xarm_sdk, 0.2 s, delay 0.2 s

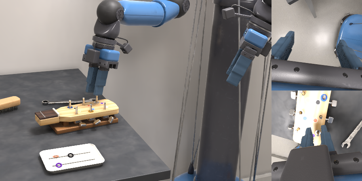R 400 -377 87, 23 -12 -96, -45 -89 0, 21. L 459 3 195, 13 -37 -92, -99 -1 -13, 94. Camera 1561 -28 560, -91 -18 -36, -21 98 5
right.set_servo_cartesian([399.9, -377.0, 87.3, 179.9, -15.3, -26.9])
right.set_gripper_position(186)
left.set_servo_cartesian([459.1, 2.7, 195.5, -171.7, -21.4, -92.4])
left.set_gripper_position(850)

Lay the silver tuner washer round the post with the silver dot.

right.set_servo_cartesian([400.2, -377.0, 82.0, 179.9, -15.3, -26.9])
right.set_gripper_position(192)
